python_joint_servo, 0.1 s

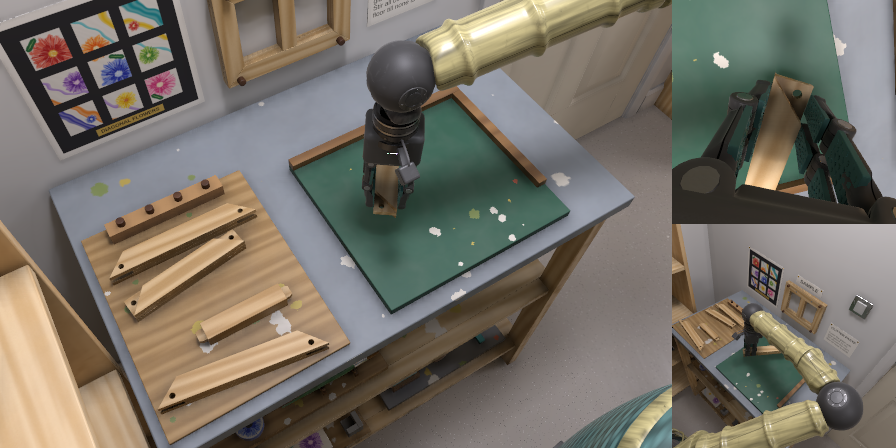R joints 128 43 61 119 -67 -75 -67, 617 -131 107, 0 2 -100, 72 70 1, 35. Torso joints 480. Base. Camera 232 304 890, 41 -36 -84, -66 -75 0
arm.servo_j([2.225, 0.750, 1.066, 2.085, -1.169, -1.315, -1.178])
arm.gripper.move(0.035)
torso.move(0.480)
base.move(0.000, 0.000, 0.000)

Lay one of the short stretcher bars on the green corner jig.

arm.servo_j([2.243, 0.884, 1.046, 2.133, -1.207, -1.373, -1.405])
arm.gripper.move(0.000)
